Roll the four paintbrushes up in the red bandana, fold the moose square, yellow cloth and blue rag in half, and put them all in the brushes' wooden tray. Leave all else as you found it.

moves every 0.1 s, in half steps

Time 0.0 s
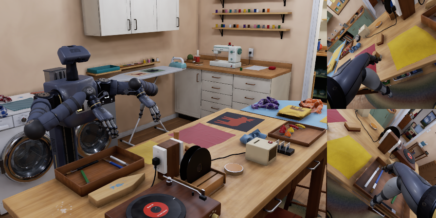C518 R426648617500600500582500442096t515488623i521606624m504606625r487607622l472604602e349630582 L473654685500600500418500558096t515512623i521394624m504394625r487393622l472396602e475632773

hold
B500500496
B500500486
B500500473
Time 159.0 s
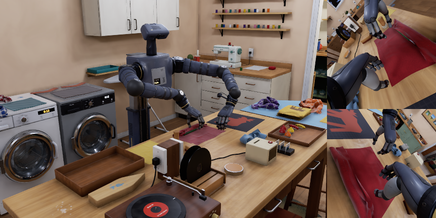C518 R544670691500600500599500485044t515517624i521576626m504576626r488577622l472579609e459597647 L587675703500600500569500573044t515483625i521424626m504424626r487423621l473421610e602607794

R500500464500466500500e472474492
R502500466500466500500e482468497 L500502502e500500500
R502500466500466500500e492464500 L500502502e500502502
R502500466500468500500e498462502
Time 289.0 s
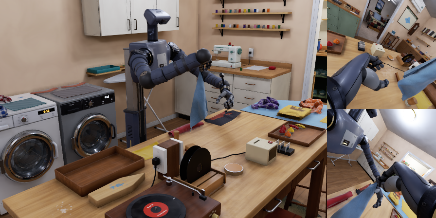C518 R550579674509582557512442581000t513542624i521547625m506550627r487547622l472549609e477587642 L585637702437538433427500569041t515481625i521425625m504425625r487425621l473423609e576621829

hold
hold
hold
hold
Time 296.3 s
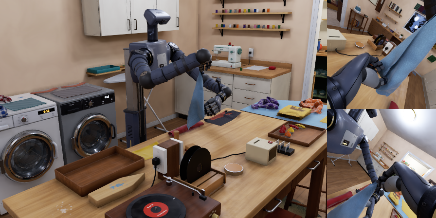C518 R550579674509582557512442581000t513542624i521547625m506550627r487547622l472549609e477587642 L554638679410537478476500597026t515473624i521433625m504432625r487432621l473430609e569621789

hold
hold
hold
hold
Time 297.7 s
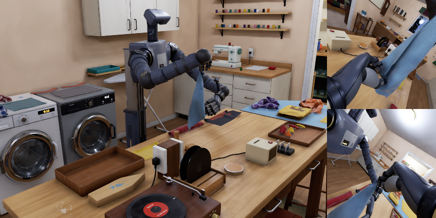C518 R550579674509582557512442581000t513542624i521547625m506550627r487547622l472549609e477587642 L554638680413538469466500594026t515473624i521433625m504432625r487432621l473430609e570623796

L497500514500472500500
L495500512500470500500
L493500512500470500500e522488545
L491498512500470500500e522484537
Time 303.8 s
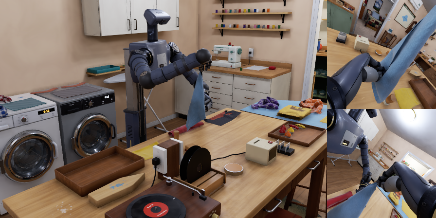C518 R550579674509582557512442581000t513542624i521547625m506550627r487547622l472549609e477587642 L549637681436538433427500569000t515453624i523449626m505452624r487453622l472451610e564634809

L526496507
L526498507
L526498507
L526496507
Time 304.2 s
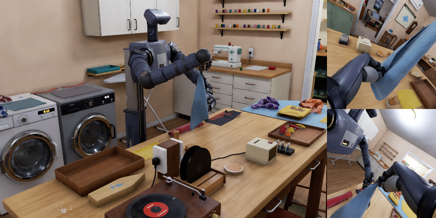C518 R550579674509582557512442581000t513542624i521547625m506550627r487547622l472549609e477587642 L554636682436538433427500569000t515453624i523449626m505452624r487453622l472451610e568631811

L526496505
L524496505
L524496505
L520498505
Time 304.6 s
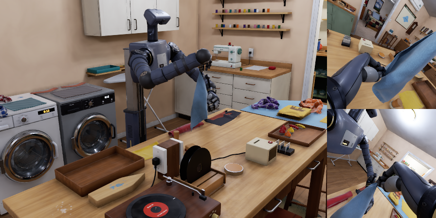C518 R550579674509582557512442581000t513542624i521547625m506550627r487547622l472549609e477587642 L560635684436538433427500568000t515453624i523449626m505452624r487453622l472451610e571627813

L514498505
L508498504
L504500502
L502500500
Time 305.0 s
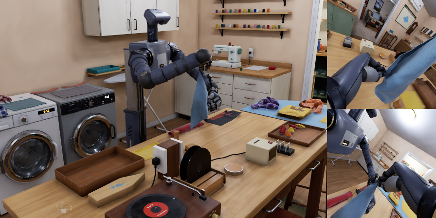C518 R550579674509582557512442581000t513542624i521547625m506550627r487547622l472549609e477587642 L562635684436538433427500569000t515453624i523449626m505452624r487453622l472451610e573626814

hold
hold
hold
hold
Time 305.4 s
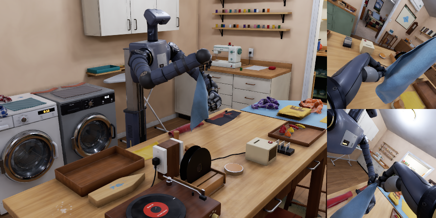C518 R550579674509582557512442581000t513542624i521547625m506550627r487547622l472549609e477587642 L562635684436538433427500569000t515453624i523449626m505452624r487453622l472451610e573626813

hold
hold
hold
hold
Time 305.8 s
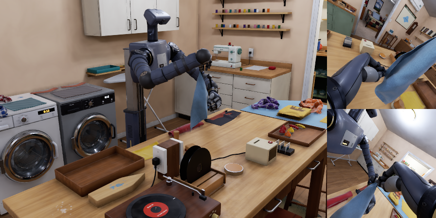C518 R550579674509582557512442581000t513542624i521547625m506550627r487547622l472549609e477587642 L562635684436538433427500569000t515453624i523449626m505452624r487453622l472451610e573626813

R500500500 L504498506500500498500
R500500500500502500500 L509496513500500496500
R500502500498504502500 L517494519500500492500
R500504498498506502500e490492495 L523490523501500490500
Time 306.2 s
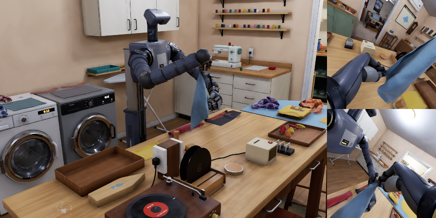C518 R550580674509582556514443581000t513542624i521547625m506550627r487547622l472549609e477587642 L564635687438540433427502569000t515453624i523449626m505452624r487453622l472451610e574624816

R500506498498506500500 L526488529501500490500
R500508496498508500500 L528486532503500488500
R500510496496510500500 L530484532505500488500
R500512496496510500500 L532480532505500488500
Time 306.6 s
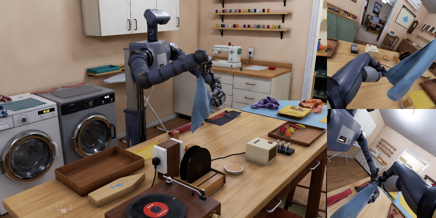C518 R550581673513583554519445581000t513542624i521547625m506550627r487547622l472549609e473586641 L571632693442546433427507568000t515453623i523449626m505452624r487453622l472451610e578620822

R500514496498512502500 L532480532507500488500e521466527
R502514494498512502500 L532480530511498491500e521464523
R500516494496512500500 L531478528511498491500e519466521
R500520494496512500500 L533476526511500491500
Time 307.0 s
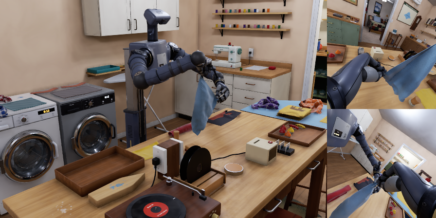C518 R551585672517585551527447580000t514542624i521547625m506549627r487547622l472549609e469587641 L578628700447555436427508568000t515453623i523449626m505452624r487453622l472451610e582613828

R500522494496512502500 L533472524511500489500
R502524494496514502500 L531470522513498489500
R502530494496516502500 L529466520515498487500
R500532494496516502500 L527462516515498485500
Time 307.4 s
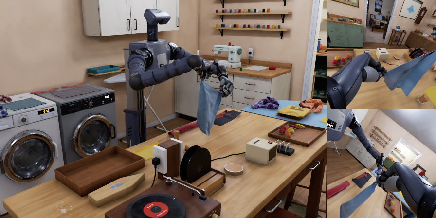C518 R551591670521586546536449578000t514543624i521548625m506549627r487547622l472549609e463588641 L585621705453566441427508568000t515453623i523449626m505452624r487453622l472451610e586605830

R500538492494518502500 L525460513515498485500
R503542490494518504500 L522458509517498485500
R502540492496516504500 L518460505517500485500
R502536494496514502500 L514464503515500487500
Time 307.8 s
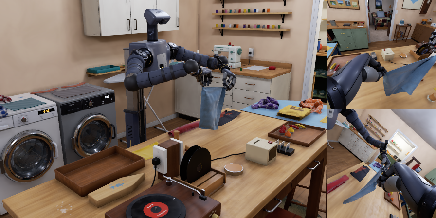C518 R552600668524588540547453575000t514543624i521548625m506549627r487547622l472549609e457589641 L591613708462577450428509568000t515453623i523449626m505452624r487453622l472451610e589596828

R502530494496510502500 L510470503513498489500
R502524496498508502500 L508474500511498491500
R502518496498508502500 L506482500506500492500
R500514496 L504488500504500494500
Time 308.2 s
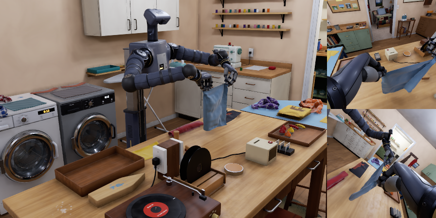C518 R553605667526589537552455573000t514543624i521548625m506549627r487547622l472549609e455590641 L593608708467583455428508568000t515453623i523448626m505452624r487453622l472451610e591590825

R500508498498502500500
L502496502
hold
L502500502
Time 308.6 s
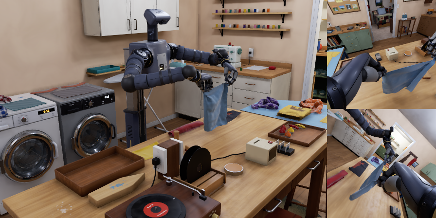C518 R553607667526590536553456572000t514543624i521548625m506549627r487547622l472549609e454590641 L593607708469585457428509569000t515453623i523448626m505452624r487453622l472451610e591589824

hold
hold
hold
R498498500
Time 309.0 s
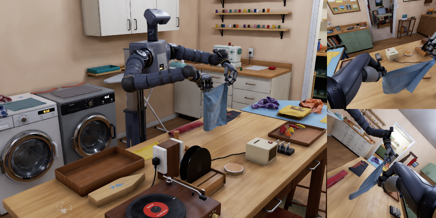C518 R553607667526590536553456572000t514543624i521548625m506549627r487547622l472549609e454590641 L593607708469585457428509569000t515453623i523448626m505452624r487453622l472451610e591589824

hold
hold
hold
hold
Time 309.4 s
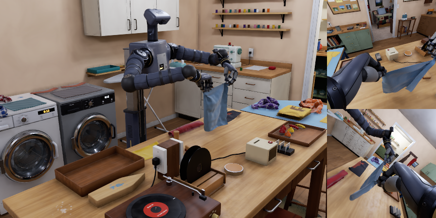C518 R553607667526590536553456572000t514543624i521548625m506549627r487547622l472549609e454590641 L593607708469585457428509569000t515453623i523448626m505452624r487453622l472451610e591589824

hold
hold
hold
hold
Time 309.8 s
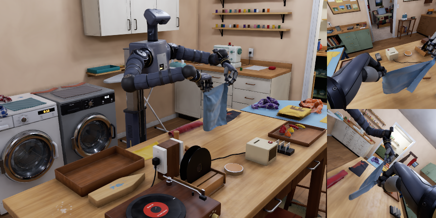C518 R553607667526590536553456572000t514543624i521548625m506549627r487547622l472549609e454590641 L593607708469585457428509569000t515453623i523448626m505452624r487453622l472451610e591589824

hold
hold
hold
hold
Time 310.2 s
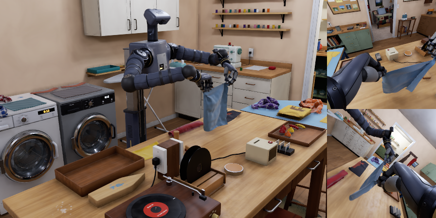C518 R553607667526590536553456572000t514543624i521548625m506549627r487547622l472549609e454590641 L593607708469585457428509569000t515453623i523448626m505452624r487453622l472451610e591589824

hold
hold
hold
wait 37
R498500500498496502500
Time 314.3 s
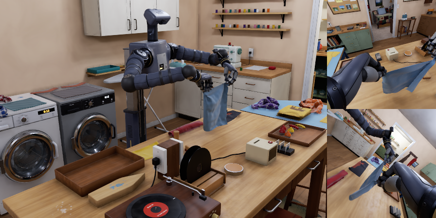C518 R553607667526590535553456572000t514543624i521548625m506549627r487547622l472549609e454590641 L593607708469585457428509569000t515452623i523448626m505452624r487453622l472451610e591589824

R498500500498492502500
R500498500496488500500e514496499
R500498500494484498500
R500498500492478498500
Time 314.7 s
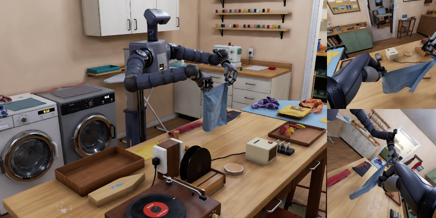C518 R553607667523591535545458579000t514543624i521548625m506550627r487547622l472549609e457590641 L593607708469585457428509569000t515452623i523448626m505452624r487453622l472451610e591589824

R500498500490474497500
R500498500488474497500
R500498500488474497500
R500498500488472497500
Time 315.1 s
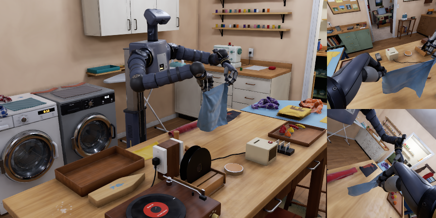C518 R553607667519593532530463588000t513544624i521548625m506551627r487547622l472549609e465591641 L593607708469585457428509569000t515452623i523448626m505452624r487453622l472451610e591589824

R500498500488472495500
R498498500490472495500
R498498500490474495500
R500498500490474493500
